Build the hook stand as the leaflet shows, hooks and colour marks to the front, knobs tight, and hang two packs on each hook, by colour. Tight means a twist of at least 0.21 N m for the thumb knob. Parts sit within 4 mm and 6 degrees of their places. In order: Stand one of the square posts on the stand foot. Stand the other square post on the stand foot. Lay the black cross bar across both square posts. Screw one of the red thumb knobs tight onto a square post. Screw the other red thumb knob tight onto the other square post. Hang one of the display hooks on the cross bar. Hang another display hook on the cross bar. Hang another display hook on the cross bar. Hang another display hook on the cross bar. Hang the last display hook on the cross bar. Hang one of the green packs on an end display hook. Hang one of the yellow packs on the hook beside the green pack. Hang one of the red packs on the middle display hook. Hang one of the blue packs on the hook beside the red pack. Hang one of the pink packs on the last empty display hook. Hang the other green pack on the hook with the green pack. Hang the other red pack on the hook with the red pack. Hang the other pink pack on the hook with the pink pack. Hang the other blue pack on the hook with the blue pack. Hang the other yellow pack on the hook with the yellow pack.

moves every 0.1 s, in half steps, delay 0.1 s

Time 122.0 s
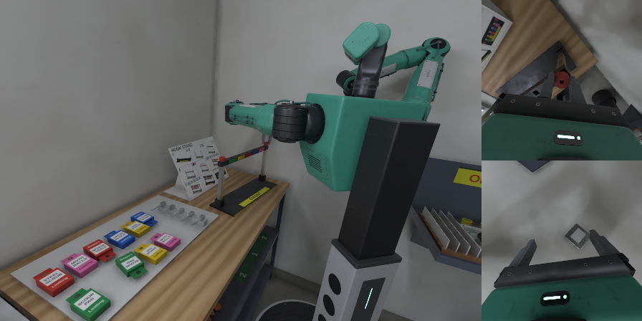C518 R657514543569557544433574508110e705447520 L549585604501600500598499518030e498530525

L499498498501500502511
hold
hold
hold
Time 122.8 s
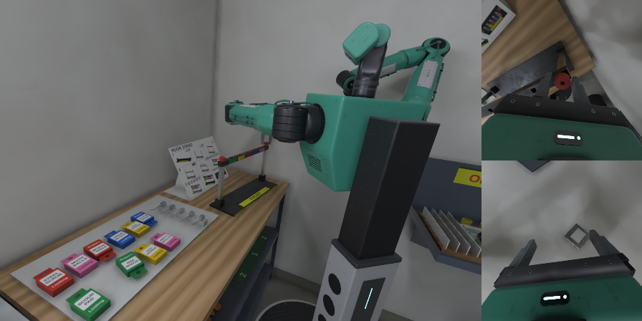C518 R657514543569557544433574508110e705447520 L549585604500600500588500548041e498530525

L499498498500396500500
L501498497500396500500e506504503
L500498496500396500500
L500498496500396500500
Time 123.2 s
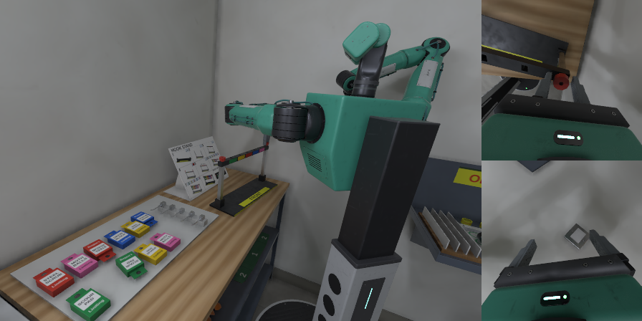C518 R657514543569557544433574508110e705447520 L549585604500600500537500593041e498531525

L498498496499396498500e504502503
L499498498499394498500
L499498498498396501500
L501498497498396501500
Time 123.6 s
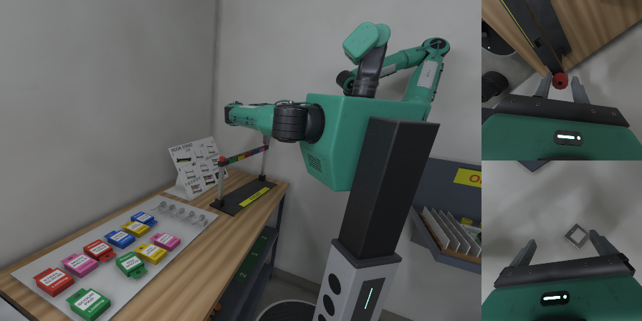C518 R657514543569557544433574508110e705447520 L549585604500600500452500587041e498532525

L501498497500396500500e506502503
L500498496499396498500
L498498496499396498500
L499500498500396500500e505506502
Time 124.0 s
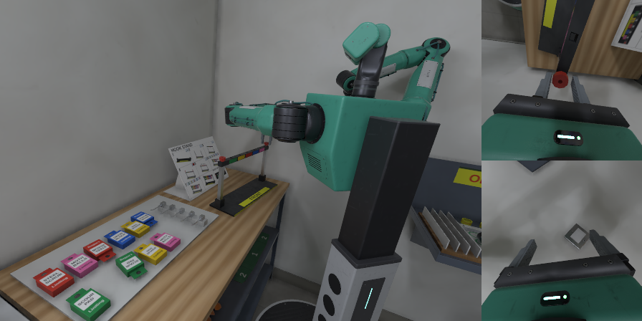C518 R657514543569557544433574508110e705447520 L549585604501600500404501528041e498533525

L499498498500396500500
L501496497500396500500
L500498496500394500500e506506503
L500498496500394500500
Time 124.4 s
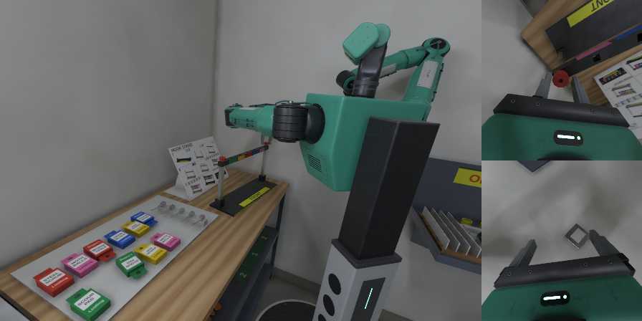C518 R657514543569557544433574508110e705447520 L549585604500600500413500451041e498534525

L498498496499396498500
L499500498499396498500e505506502
L499498498500402500500
L501496497500432500500
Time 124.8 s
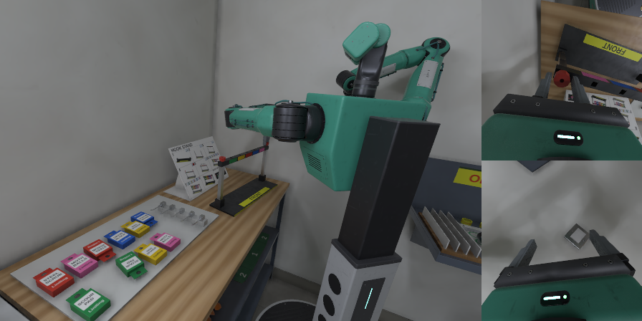C518 R657514543569557544433574508110e705447520 L549585604500600500471500404041e498535525

L501498497500464500500
hold
hold
L500498496500500500500
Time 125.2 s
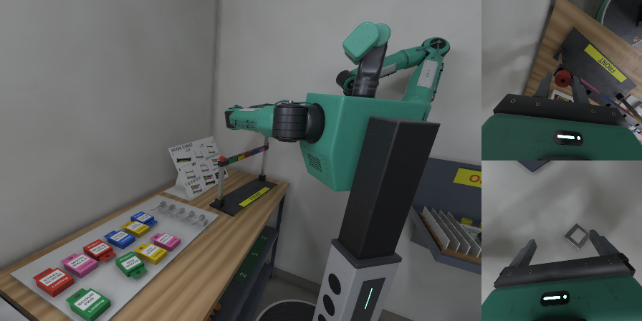C518 R657514543569557544433574508110e705447520 L549585604500600500487500401041e499536525

L500498496500500500485
hold
hold
L499498498
L499498498500524500500
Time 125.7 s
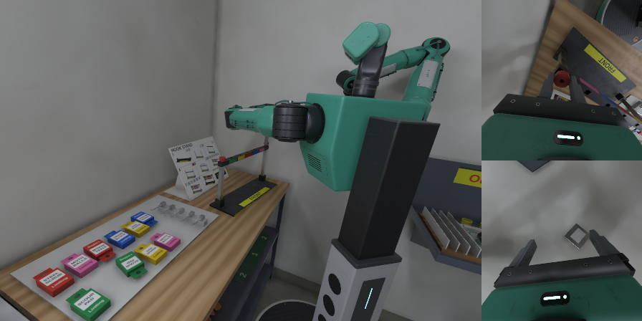C518 R657514543569557544433574508110e705447520 L549585604500600500487500401031e498536525

L499498498502566499500e501492502
L501498497502596499500
L501498497500604500500
L499498498501606502500
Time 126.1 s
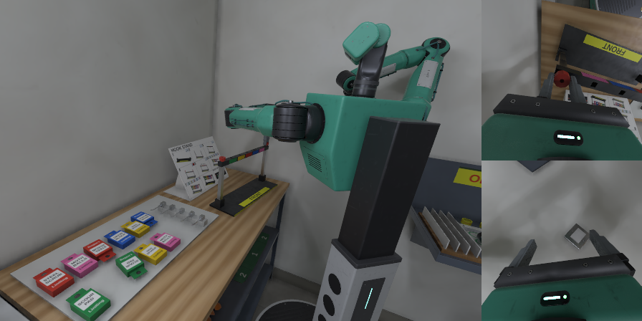C518 R657514543569557544433574508110e705447520 L549585604500600500439500421031e498535525

L498498496503606501500e502492504
L498498496502606499500
L498498496500606500500
L498498496501606502500e503492501
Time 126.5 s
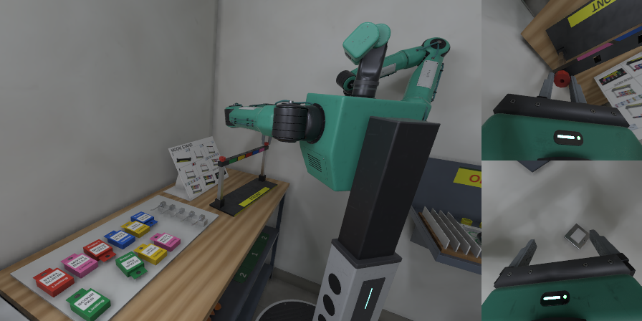C518 R657514543569557544433574508110e705447520 L549585604501600500401501488031e498534525

L498498496503606501500
L498498496501606502500
L496498497501606502500
L496498497503608501500e505494504
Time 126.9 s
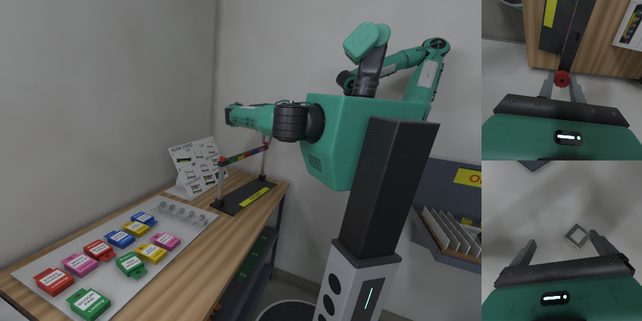C518 R657514543569557544433574508110e705447520 L550585604501600500416501555031e498533525

L496498497503608501500
L496498497503606501500
L496498497503604501500e505494504
L498498496504606503500
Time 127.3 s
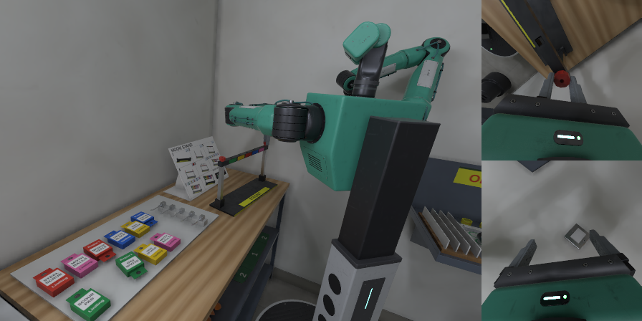C518 R657514543569557544433574508110e705447520 L549585604501600499481501598031e498532525

L499498498504606503500
L497498499503606501500e504494503
L497498499503606501500
L497498499503606501500
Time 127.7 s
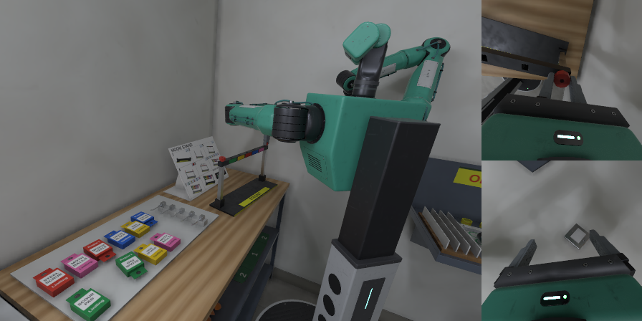C518 R657514543569557544433574508110e705447520 L549585603501600499557500582031e498531525

L499498498503608501500e504496503
L499498498503584501500
L500498500501540502500
L500498500
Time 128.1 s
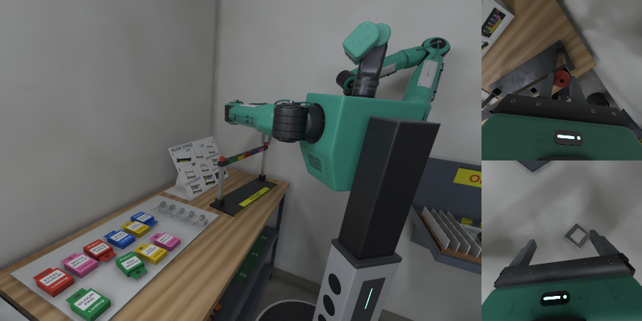C518 R657514543569557544433574508110e705447520 L549585603501600500598499519031e498530525

hold
hold
L500498500500500500510
hold
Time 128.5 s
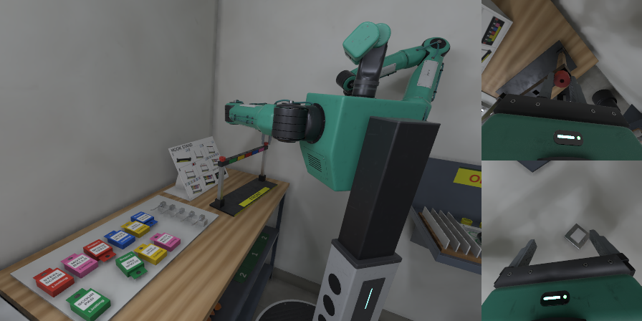C518 R657514543569557544433574508110e705447520 L549585603501600500598499518032e498530525

hold
L500498496501498502500
L500498496501476502500
L498498496500434500500
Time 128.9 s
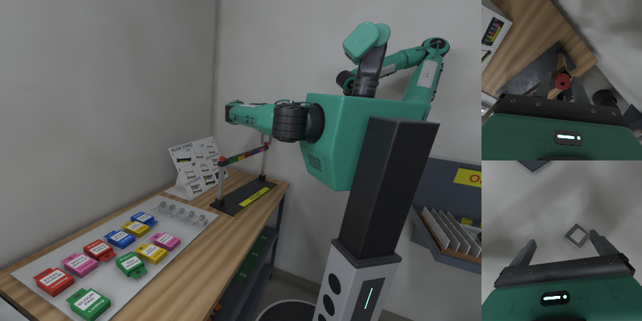C518 R657514543569557544433574508110e705447520 L549585604500600500598500520041e498530525

L499498498500404500500e506502503
L499498498500396500500
L501496497500396500500
L500498496500396500500e502504499
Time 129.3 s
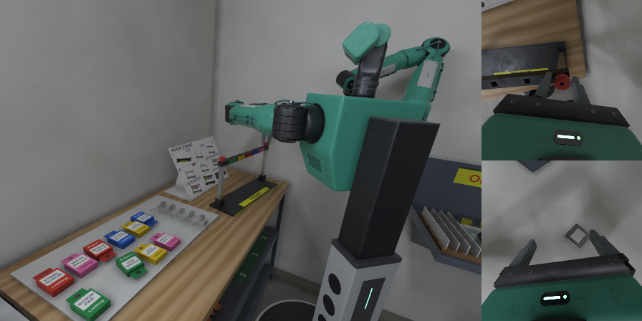C518 R657514543569557544433574508110e705447520 L549585604500600500570500572041e498530525

L500498496499396498500
L498498496499396498500
L499498498500396500500e506504503
L501500497498394501500
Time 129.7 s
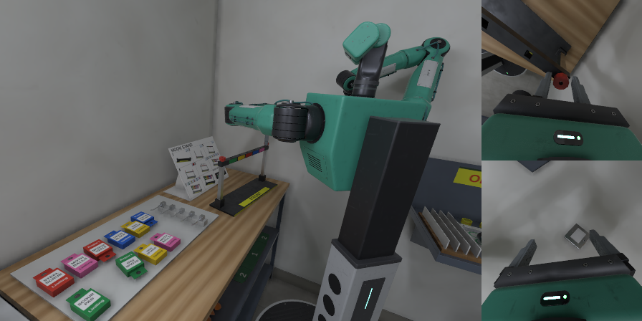C518 R657514543569557544433574508110e705447520 L549585604501600500489500599041e498531525

L501498497500396500500
L499498498500396500500e506502503
L498498496499396498500
L500498496499396498500
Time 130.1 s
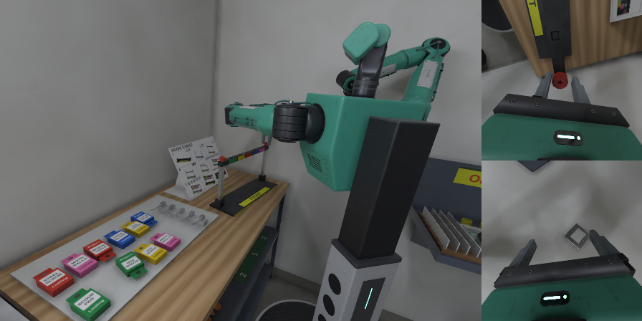C518 R657514543569557544433574508110e705447520 L549585604500600500422500562041e498532525

L500500496500396500500e506508503
L501498497500396500500
L499496498500396500500e506502503
L499498498499394498500
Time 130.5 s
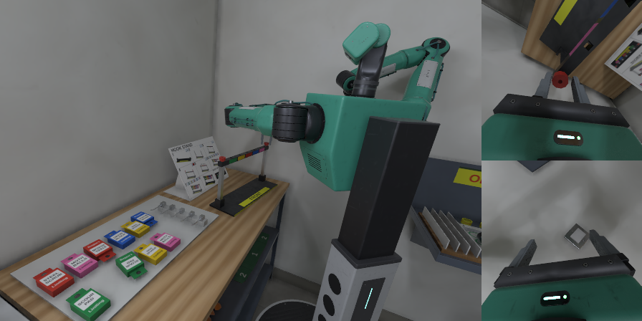C518 R657514543569557544433574508110e705447520 L549585604500600500401500489041e498533525

L499498498499396498500
L500498496500396500500e506506503
L500498496500396500500
L499498498500396500500
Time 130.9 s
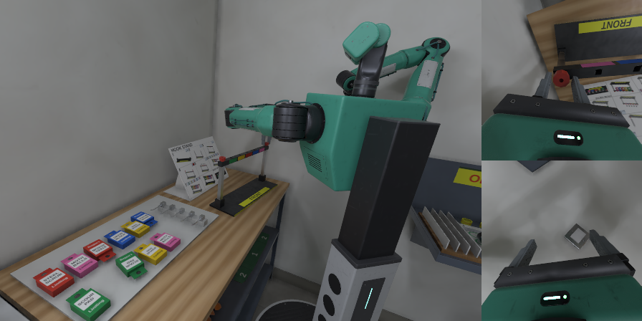C518 R657514543569557544433574508110e705447520 L549585604500600500431500428041e498535525

L499500498499414498500e506504503
L501498497500448500500
L498496496500478500500
hold
